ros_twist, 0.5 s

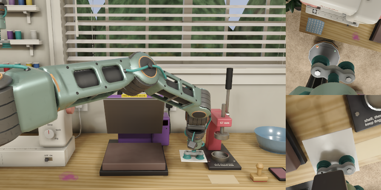R 557 -694 67, 22 -2 -97, -8 -100 1, 0. L 532 -29 478, 0 0 -100, 0 -100 0, 40. Camera -328 -490 505, 98 -1 -21, -1 -100 0

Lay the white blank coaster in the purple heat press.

right_twist: {linear: {x: 0.001, y: -0.001, z: 0.005}, angular: {x: 0.00, y: -0.01, z: 0.00}}
right_gripper: {position: 0.000}
left_twist: {linear: {x: 0.000, y: 0.000, z: 0.000}, angular: {x: 0.00, y: 0.00, z: 0.00}}
left_gripper: {position: 0.040}
